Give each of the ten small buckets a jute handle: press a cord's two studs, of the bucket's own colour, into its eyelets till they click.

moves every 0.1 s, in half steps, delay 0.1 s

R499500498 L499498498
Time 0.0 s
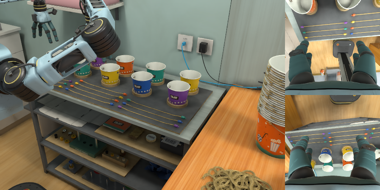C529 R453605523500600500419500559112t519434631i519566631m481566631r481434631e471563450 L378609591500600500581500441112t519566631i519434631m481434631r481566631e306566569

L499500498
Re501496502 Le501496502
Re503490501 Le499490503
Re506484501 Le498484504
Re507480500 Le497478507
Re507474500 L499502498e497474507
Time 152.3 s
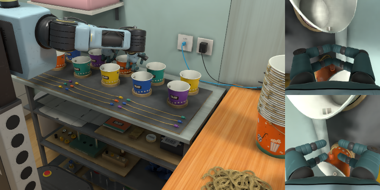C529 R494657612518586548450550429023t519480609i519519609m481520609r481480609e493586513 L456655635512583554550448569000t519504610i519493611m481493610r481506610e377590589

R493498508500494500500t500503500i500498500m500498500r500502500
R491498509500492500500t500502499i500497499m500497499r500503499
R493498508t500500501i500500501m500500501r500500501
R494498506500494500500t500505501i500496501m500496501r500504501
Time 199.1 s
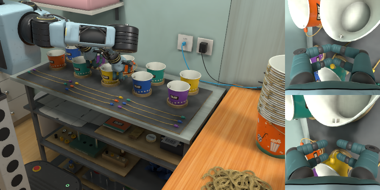C529 R480656579532585543461553424017t519483609i519517609m481517609r481483609e486578490 L441649602533584544477552418000t519504610i519493611m481493610r481507610e354581604

R490502503504502512500 L493482504472436465500
R487502505506502515500 L491484500470424460500
R483502507508502519500 L487484500465414455500
R483502507509502520500 L486486499463406452500
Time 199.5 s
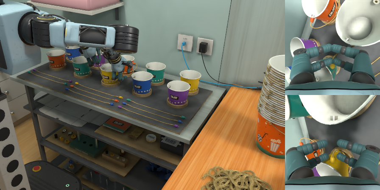C529 R478657580526586545456552426018t519483609i519517609m481517609r481483609e486578489 L440646603534584543520538410000t519504610i519493611m481493610r481507610e351584605

R483502507508502519500 L481488499462402450500
R485502506507502517500t500505500i500495500m500495500r500505500 L481490499462400450500
R488502504505502513500 L481494499462404450500
Rt500505500i500495500m500495500r500505500 L481498499463406452500e480552492
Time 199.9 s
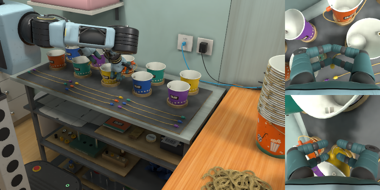C529 R476657581519586547451550428013t519486609i519515609m481515609r481485609e486578488 L438645602533584543565512425000t519504610i519493611m481493610r481507610e349588605

Rt500505500i500495500m500495500r500505500 L482502496464406453500
Rt500505500i500495500m500500501r500500501 L483504493466402453500
Rt500505500i500495500m500501500r500499500 L484508491466400453500
Rt500505500i500495500 L485512488468400453500e498534483
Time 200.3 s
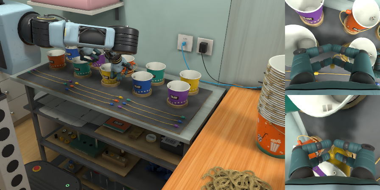C529 R475657581517586548450549429000t519493609i519508609m481513610r481487610e486578488 L435645602532584544594477476000t519504610i519493611m481493610r481507610e345598603

R497500499t500500499i500499499m500498499r500503499 L487514484469402455500e506514490
Rt500500498i500498497m500495497r500505497e500494504 L489516483472406456500e512496496
Rt500500499i500499498m500496498r500504498 L491516482474414459500e512496496
Rt500501499i500498498m500496498r500504498 L492516484478422462500e511498494
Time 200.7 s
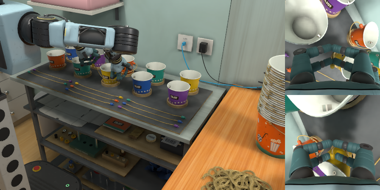C529 R475657582517586548450549429000t519493608i519507608m481512609r481488609e486578488 L434647600530584546587457523000t519504610i519493611m481493610r481507610e346600602

Rt500501500i500499499m500497498r500503498 L492518489481434469500e509498495
R497498499t500501500m500497499 L494522494484446474500e508504494
Rt500499500 L499526503485456481500e506502494
Rt500500499 L504530512486464482500e507498496
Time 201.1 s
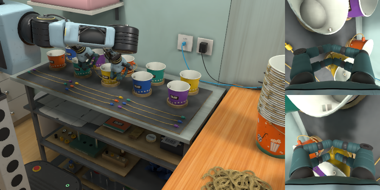C529 R475657581517586548450549429000t519493608i519507608m481512609r481488609e486577488 L433650598527584548564448556000t519504610i519493611m481493610r481507610e347600601

Rt500500499 L508526519491474487500
Rt500502499i500498498m500495497r500505497 L512522523494482492500
L513514525
Rt500500501i500500499m500497498r500503498 L516508526
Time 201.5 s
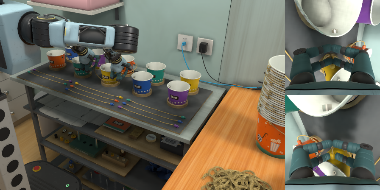C529 R475657581517586548450549429000t519494608i519507608m481512609r481488609e486577489 L435655602525585547551447568000t519504610i519493611m481493610r481507610e349600600

Ri500499500 L516504526
Ri500499500 L514502522
Rt500501499i500498499r500504498
Rm500496497r500505497
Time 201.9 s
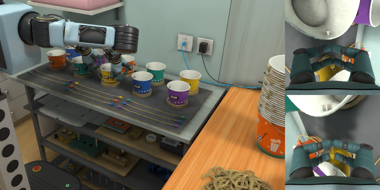C529 R475657581517586548450549429000t519493608i519507608m481512609r481488609e486577489 L437656605525585547551447568000t519504610i519493611m481493610r481507610e350600600

hold
Rt500501500i500499500m500497499r500503499 L498498501
Rt500500501
Rt500499500
Rt500500499i500499499m500497498r500503498
Rt500501499i500498498m500496497r500504497
Rt500502499r500505497
hold
Rt500501500i500500499m500498498r500503498
Rt500500501i500500499
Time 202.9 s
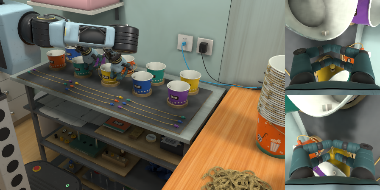C529 R475657581517586548450549429000t519493608i519507608m481512609r481488609e486577489 L438656606525585547551447568000t519504610i519493611m481493610r481507610e350599600

Rt500499500i500499500
Rt500500499i500499500
Rt500501499i500497499m500495498r500504498 L496500500
Rr500504497
hold
Ri500500499m500497499r500503499
Ri500500499
hold
Rm500497498r500503498
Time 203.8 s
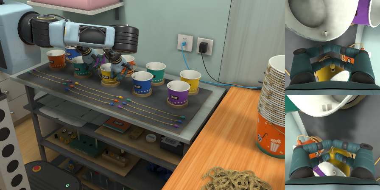C529 R475657581517586548450549429000t519493608i519507608m481512609r481488609e486577488 L437656606525585547551447568000t519504610i519493611m481493610r481507610e350600600

Ri500499500
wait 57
L500498500500502500500
L503498501500504500500
hold
L504498498
L503498496
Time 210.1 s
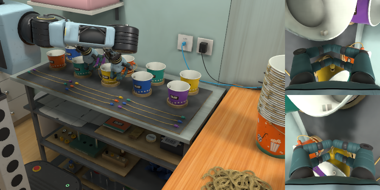C529 R475657581517586548450549429000t519493608i519507608m481512609r481488609e486577488 L438656606526585546552447567000t519504610i519493611m481493610r481507610e350599600

L504498495
L503498496
L503498496
hold
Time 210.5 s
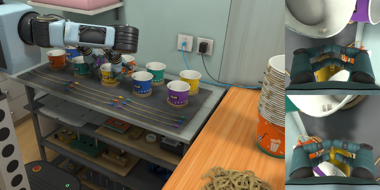C529 R475657581517586548450549429000t519493608i519507608m481512609r481488609e486577488 L439656605526585546552447567000t519504610i519493611m481493610r481507610e351599599

hold
hold
hold
hold
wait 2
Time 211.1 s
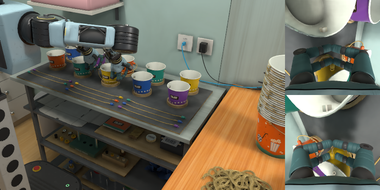C529 R475657581517586548450549429000t519493608i519507608m481512609r481488609e486577488 L439656605526585546552447567000t519504610i519493611m481493610r481507610e351599599

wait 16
L501498497502498499500t500495496i500509493m500506495r500494495
R496498500 L502498495t500493494i500513489m500510492r500490492
R494498501 L502498492500496500500t500490491i500517485m500514488r500486488
R492498502 L504498491
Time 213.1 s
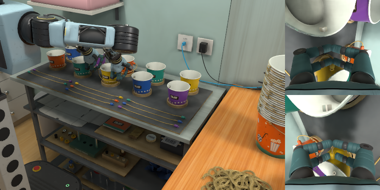C529 R475657581517586548450549429000t519493608i519507608m481512609r481488609e486577488 L439656605526584547552447567000t519503609i519493611m481494609r481506609e352599599

R491498505 L504498491
R489498506 L506498490t500491493
R488498507 L508498489
R486498507 L510496488
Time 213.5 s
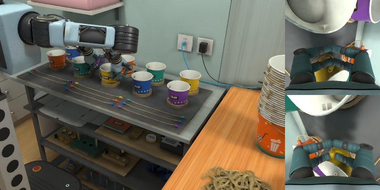C529 R475657582517586548450549429000t519493608i519507608m481512609r481488609e486577489 L440656604525585547551447568000t519503609i519493611m481495609r481506609e353599598

R483498507 L510496488
R483498507 L510496488
R483498507
hold
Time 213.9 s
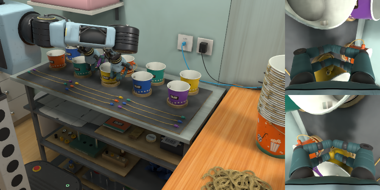C529 R475657582517586548450549429000t519493608i519507608m481512609r481487609e486577489 L441656604525585547552447568000t519503609i519493611m481494609r481506609e354599597

Rm500498499
L502494495
hold
hold
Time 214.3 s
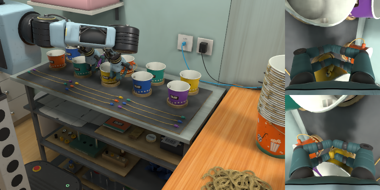C529 R475657582516586548450549429000t519493608i519507608m481511608r481487609e486578489 L441656603525585547552447567000t519503609i519493611m481494609r481505608e354599597

hold
hold
hold
hold
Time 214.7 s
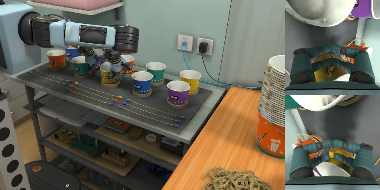C529 R474657582516586548450549429000t519493608i519507608m481511608r481487609e486578490 L441656603525585547552447568000t519503609i519493611m481494609r481505608e354599597

hold
hold
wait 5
Lr500488490
hold
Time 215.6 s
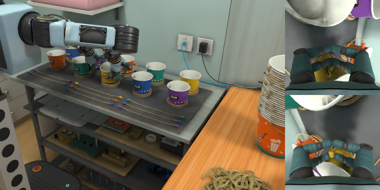C529 R474657583516586548450549429000t519493608i519507608m481511608r481487609e486578490 L441656603525585547552447568000t519503609i519493611m481494609r481505608e354599597

hold
hold
hold
hold
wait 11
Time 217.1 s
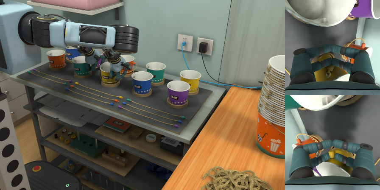C529 R474657583516586548450549429000t519493608i519507608m481511608r481487609e486578490 L442656603525585547552447568000t519503609i519493611m481494610r481505608e354599597

hold
hold
hold
hold
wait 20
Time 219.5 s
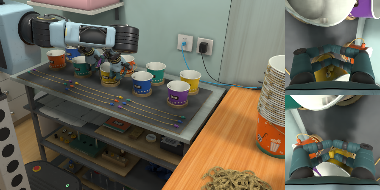C529 R474657583516586548450549429000t519493608i519507608m481511608r481487609e486578490 L442656603525585547551447568000t519503609i519493611m481494610r481505608e354599597

hold
hold
hold
hold
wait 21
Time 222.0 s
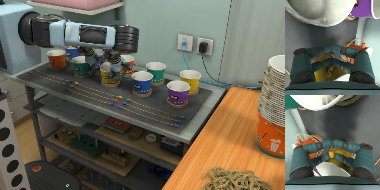C529 R474657583516586548450549429000t519493608i519507608m481511608r481487609e486578490 L442656603525585547551447568000t519503609i519493611m481494610r481505608e354599597

hold
hold
hold
hold
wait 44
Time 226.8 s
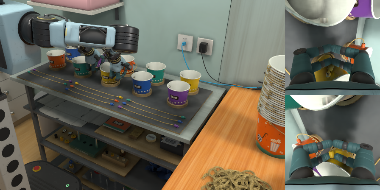C529 R474657583516586548450549429000t519493608i519507608m481511608r481487609e486578490 L442656603525585547551447568000t519503609i519493611m481494610r481505608e354599597

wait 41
R492500502
R494500501 L498496496
R496500500 L498498496
R496498500 L497498499
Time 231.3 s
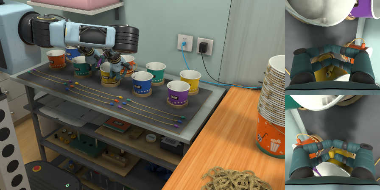C529 R474657582516586548450549429000t519493608i519507608m481511608r481487609e486578490 L442656603525585547551447568000t519503609i519493611m481494610r481505608e354599597

hold
hold
hold
hold
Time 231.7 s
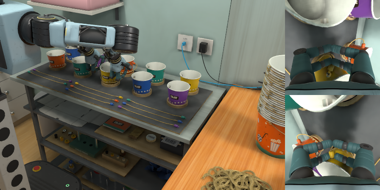C529 R475657582516586548450549429000t519493608i519507608m481511608r481487609e486578489 L441656603525585547551447568000t519503609i519493611m481494610r481505608e354599597

hold
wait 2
L496496497503496501500t500492494i500514488m500511490r500491493
L494494497503494501500t500494495i500512490m500510492r500493494
L490492494502490504500t500494496i500511492m500508493r500494496
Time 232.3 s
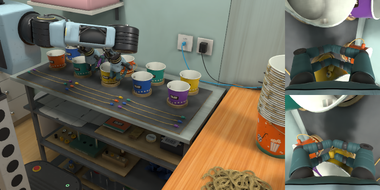C529 R475657582516586548450549429000t519493608i519507608m481511608r481487609e486578489 L441656603525584547551447568000t519503609i519493611m481494610r481505608e354599597

L487490493502488504500t500495497i500510493m500507494r500495497
L484488491503486505500t500495497m500507495r500495497
L483486489503484505500i500509493m500506495r500496497e516486496
L483486484503482505500t500496497i500509494m500506495e520482494
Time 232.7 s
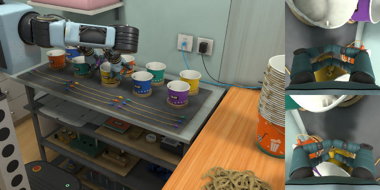C529 R475657582516586548450549429000t519493608i519507608m481511608r481487609e486578489 L439655603520584550548447570000t519504609i519493611m481493610r481505608e355599596

L483484484503482505500i500508494r500496497e522476495
L486486482503484505500m500506495r500496498
L489486483503484505500
L493488486502486504500
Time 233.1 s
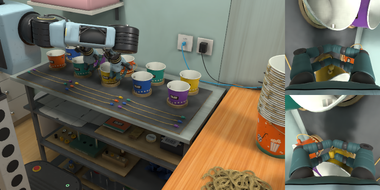C529 R474657582516586548450549429000t519493608i519507608m481511608r481487609e486578489 L437653601514584553544447573000t519504609i519493611m481493610r481506608e357596596

L493492488502490504500r500496498e517490489
L495494491501494502500m500506496e512490493
L497496495
Lm500505496
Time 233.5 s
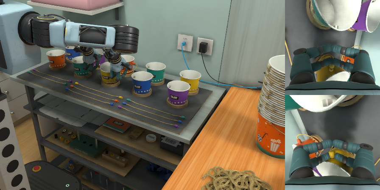C529 R474657582517586548450549429000t519493608i519507608m481512609r481487609e486578490 L436652599509584554540447575000t519504609i519493611m481493610r481506609e359595595

hold
hold
hold
hold
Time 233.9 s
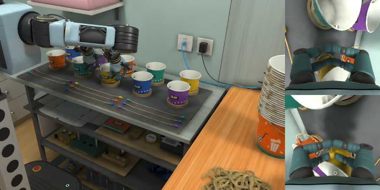C529 R474657583517586548450549429000t519493608i519507608m481512609r481487609e486578490 L436652599508584554540447575000t519504609i519493611m481494610r481506609e360595595

hold
hold
hold
hold
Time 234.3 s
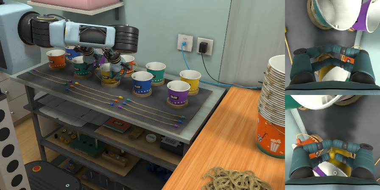C529 R474657583517586548450549429000t519493608i519507608m481512609r481487609e486578490 L436652599508584554540447575000t519504609i519493611m481494610r481506609e360595595

hold
hold
hold
hold
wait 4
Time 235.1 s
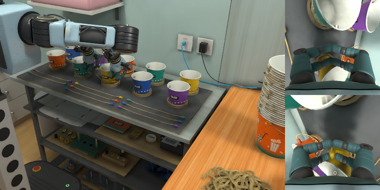C529 R474657583517586548450549429000t519493608i519507608m481512609r481487609e486578490 L436652599508584554540447575000t519504609i519493611m481494610r481506609e360595595

hold
hold
hold
hold
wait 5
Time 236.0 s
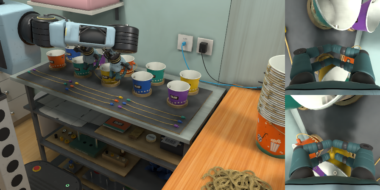C529 R474657583517586548450549429000t519493608i519507608m481512609r481487609e486578490 L436652599508584554540447575000t519504609i519493611m481494610r481506609e360595595

hold
Rm500497499r500504498
Rt500504498i500493496m500492495r500510494
Rt500507494i500489491m500487490r500514489
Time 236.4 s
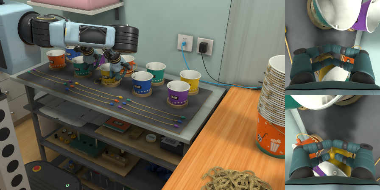C529 R474657583517586548450549429000t519494608i519506608m481511609r481488609e486578490 L436652599508584554540447575000t519504609i519493611m481494610r481506609e360595595

Rt500507494i500488490m500486489r500515488 Lt500499499i500505497m500502498r500499500
Rt500507495i500489491m500486490 Lt500500499i500504497r500500499
Rr500514489 Lm500502498
Ri500490492 Lt500499498i500504496r500499499
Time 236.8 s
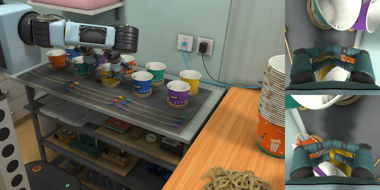C529 R474657583517586548450549429000t519495607i519505607m481511608r481489609e486578490 L436652599508584554540447575000t519505610i519493611m481493610r481507609e360595595

Lt500499498r500498499
Lm500502498
Lt500499499i500503497
hold
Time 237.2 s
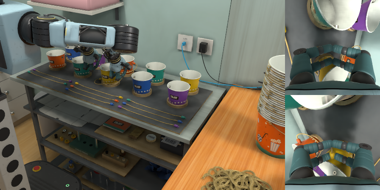C529 R474657583517586548450549429000t519495607i519505607m481511608r481489609e486578490 L436652599508584554540447575000t519506609i519494610m481493610r481506608e360595595

Lt500499499
hold
Lt500500499i500502497
Lr500499499
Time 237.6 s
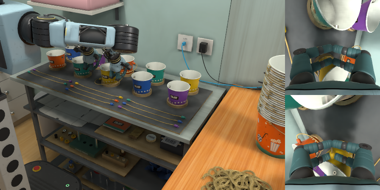C529 R474657583517586548450549429000t519495607i519505607m481511608r481489609e486578490 L436652599508584554540447575000t519506608i519493610m481493610r481506608e360595595

hold
Li500502498
hold
hold
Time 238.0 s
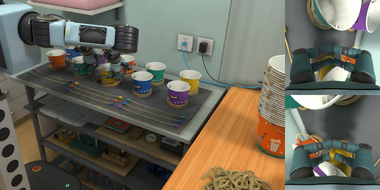C529 R474657583517586548450549429000t519495607i519505607m481511608r481489609e486578490 L436652599508584554540447575000t519506608i519493609m481493609r481506608e360595595

hold
hold
hold
hold
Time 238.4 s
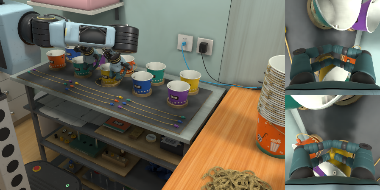C529 R474657583517586548450549429000t519495607i519505607m481511608r481489609e486578490 L436652599508584554540447575000t519506608i519493609m481494609r481506608e360595595

hold
hold
hold
hold
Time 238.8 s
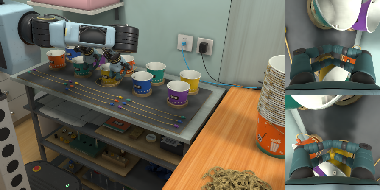C529 R474657583517586548450549429000t519495607i519505607m481511608r481489609e486578490 L436652599508584554540447575000t519506608i519493609m481494609r481506608e360595595

hold
hold
hold
hold
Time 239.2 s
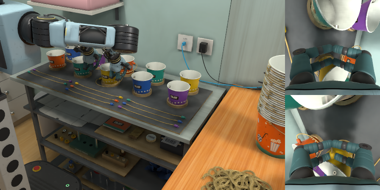C529 R474657583517586548450549429000t519495607i519505607m481511608r481489609e486578490 L436652599508584554540447575000t519506608i519493609m481494609r481506608e360595595

hold
hold
hold
hold
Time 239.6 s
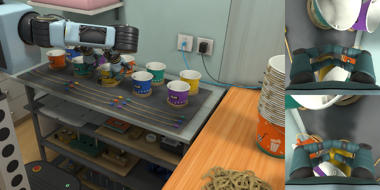C529 R474657583517586548450549429000t519495607i519505607m481511608r481489609e486578490 L436652599508584554540447575000t519506608i519493609m481494609r481506608e360595595

L490488498494508494500m500501498r500499499
L484476495486516487500t500503500i500498499m500498499r500502500
L473466492480522483500t500509501i500492500m500493500r500507501
R497498499 L465462489475524484500t500512501i500489500m500491500r500510501
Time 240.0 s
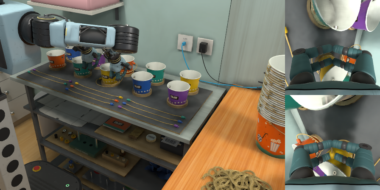C529 R474657583517586548450549429000t519495607i519505607m481511608r481489609e486578490 L435650598514585551541449575000t519508608i519492609m481492609r481508608e357594597

L459464486476532497500t500508501
L458470484480544513500i500495500
L455474483484566529500i500499500
L457478482488586538500t500499500
